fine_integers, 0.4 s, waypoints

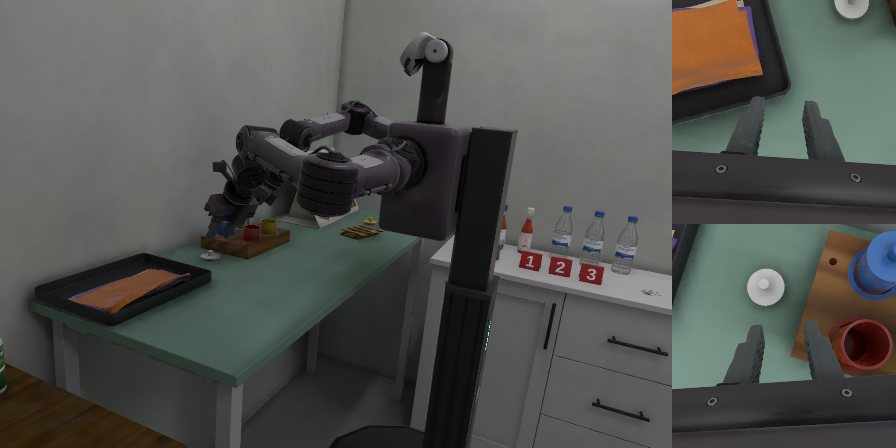R 541 97 131, 50 20 -84, 37 -93 -1, 34. L 459 316 141, 51 -18 -84, -34 -94 0, 33. Base. Camera -263 1259 489, 39 -89 -25, -90 -42 8
54091,9686,13064,-28625,-5429,-8361,3431,45912,31553,14138,28798,-5086,8531,3302,0,0,0

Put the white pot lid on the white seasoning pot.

59877,14782,7245,-28267,-6397,-8301,3434,45913,31535,14139,28795,-5087,8530,3302,-4,5,0
